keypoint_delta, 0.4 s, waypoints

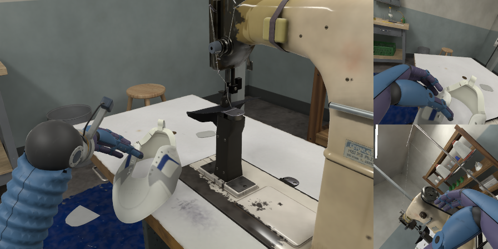R 245 104 120, -62 -12 78, 79 -6 62, 116, tips 15 -27 139, 23 111 142, 6 111 142, -11 111 137. L -142 346 665, 64 58 51, 62 0 -78, 42, tips 15 -13 144, 23 -70 142, 6 -70 142, -10 -71 137. Camera 1176, -2 40 92, 100 4 0

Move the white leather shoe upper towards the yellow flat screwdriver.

R500500500500500500500500500 L504525506496498508505498495t500494501i500504500m500503500r500505500
